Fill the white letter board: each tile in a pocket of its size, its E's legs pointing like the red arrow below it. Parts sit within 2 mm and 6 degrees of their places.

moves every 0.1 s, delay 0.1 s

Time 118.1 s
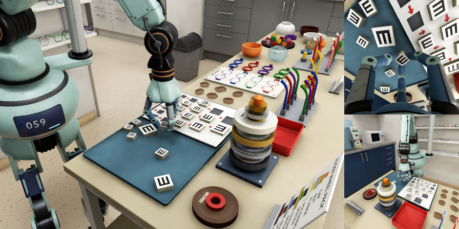C532 R496606416500600500599500486028t500479646i520511646m482511646e443475425

R522499546500506500500
R526500555500507500500i489496496
R529500561500508500500
R529500561501508500500
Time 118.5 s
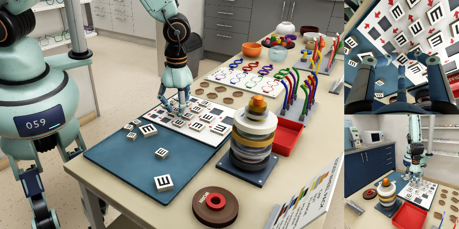C532 R507606439500600499597500475028t500479646i520511646m481511646e449478437

R527501558501508500500
R523502551501507500500
R518504540500505499500
R514506528500503499500
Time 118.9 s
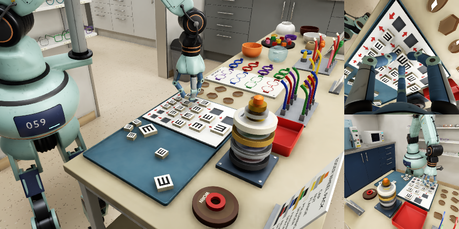C532 R516607460500600500594500466028t500479646i520512646m481511646e454483447

R508508515501502500500
R503509507
R501507502
R500505500
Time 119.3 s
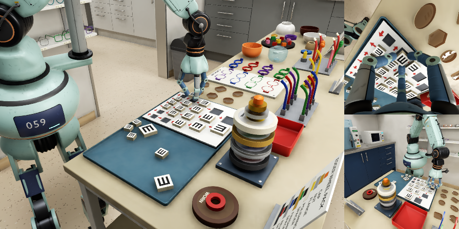C532 R519610466500600500593500464028t500479646i520512646m481511646e458487452

R500503499500500499500
hold
hold
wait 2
R500502500
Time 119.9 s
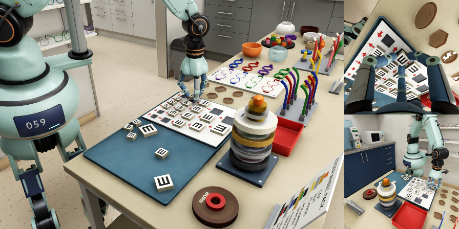C532 R519611466500600500593500464028t500479646i520512646m481511646e458488452

R499503500
R499504500
R500504500
hold
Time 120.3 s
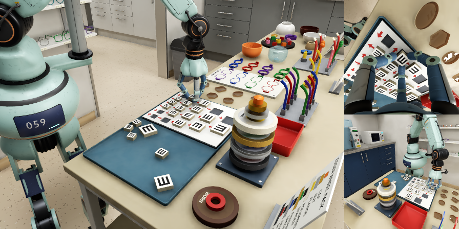C532 R519612466500600500593500464028t500479646i520512646m481511646e459488452

R500501500t500505498i492496497m508496497
Rt500502499i497499499m503498499
Rt500499500i501501500m499500500
Rt500497500i503502500m497501500
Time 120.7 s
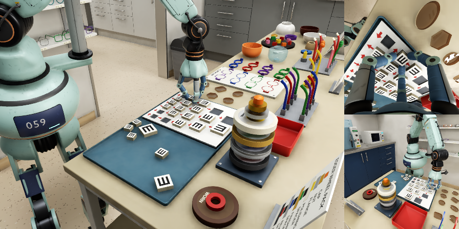C532 R519613466500600500593500464029t500479646i520512646m481511646e459489452

Rt500496500i503502500m497502500
hold
Rt500497500
Rm499501500
